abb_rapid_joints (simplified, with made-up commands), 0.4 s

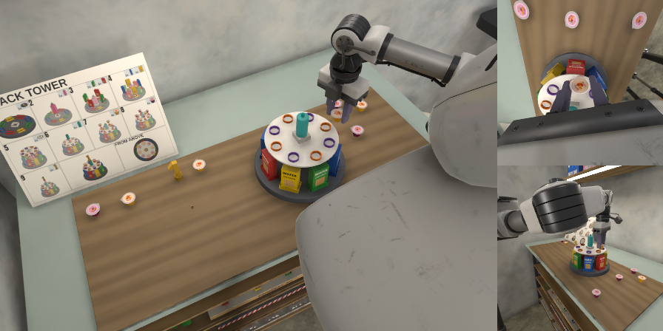R joints 81 100 -79 115 -76 96 107, 637 -164 175, 0 -1 -100, -94 -33 0, 34. Torso joints 604. Base. Camera 82 297 862, 58 -22 -78, -42 -91 -6
MoveAbsJ [81.3,100.3,-78.8,115.4,-76.1,95.9,106.5], v10, fine, tool0;
g_MoveTo 34.2;
Set_torso [603.7];
Set_base [0.0,0.0,0.0];

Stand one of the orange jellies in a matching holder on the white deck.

MoveAbsJ [77.9,100.4,-79.8,115.4,-76.1,94.8,109.1], v80, fine, tool0;
g_MoveTo 30.6;
